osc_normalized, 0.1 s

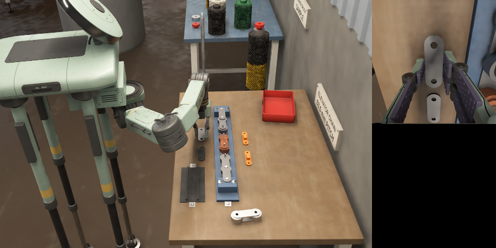R 512 17 24, 0 0 -100, 99 -15 0, 28. Base. Camera 336 -1332 1069, 7 80 -59, 99 -12 -5

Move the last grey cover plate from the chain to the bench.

[-0.001, 0.002, -0.003, 0.000, 0.000, 0.000, 1.00, 0.000, 0.000, 0.000]
